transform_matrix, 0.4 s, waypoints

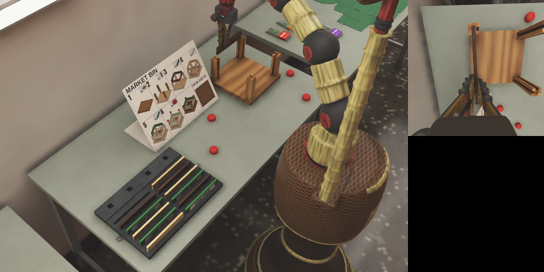R 672 -389 1020, 0 4 -100, -99 15 0, 7. Base. Camera -118 1140 2306, 34 -57 -75, -86 -50 0
matrix: -0.151 -0.989 0.003 0.672 -0.988 0.151 0.037 -0.389 -0.037 0.003 -0.999 1.020; gripper: 0.007
base: 0.000 0.000 0.000

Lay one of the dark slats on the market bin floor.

matrix: -0.151 -0.988 0.004 0.672 -0.988 0.151 0.035 -0.389 -0.035 0.001 -0.999 1.010; gripper: 0.000
